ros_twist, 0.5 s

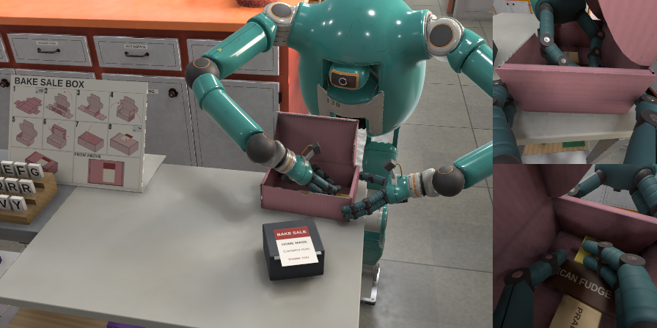R 458 23 802, -42 66 -63, 86 51 -3, 20, tips 0 -19 146, 12 18 147, -12 18 146. L 467 77 795, 5 -94 -34, -100 -5 0, 126, tips 0 81 141, 12 -81 142, -12 -79 143. Base. Camera 1535 233 1600, -77 -32 -55, -35 93 -5

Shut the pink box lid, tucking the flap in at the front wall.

right_twist: {linear: {x: 0.001, y: -0.029, z: 0.000}, angular: {x: 0.00, y: 0.00, z: 0.00}}
right_gripper: {position: 0.019}
right_thumb: {thumb_x: 0.000, thumb_y: 0.000, thumb_z: 0.000}
right_index: {index_x: 0.000, index_y: 0.000, index_z: 0.000}
right_middle: {middle_x: 0.000, middle_y: 0.000, middle_z: 0.000}
left_twist: {linear: {x: 0.000, y: 0.000, z: 0.000}, angular: {x: 0.00, y: 0.00, z: 0.00}}
left_gripper: {position: 0.126}
left_thumb: {thumb_x: 0.000, thumb_y: 0.000, thumb_z: 0.000}
left_index: {index_x: 0.000, index_y: 0.000, index_z: 0.000}
left_middle: {middle_x: 0.000, middle_y: 0.000, middle_z: 0.000}
cmd_vel: {linear: {x: 0.000, y: 0.000}, angular: {z: 0.000}}
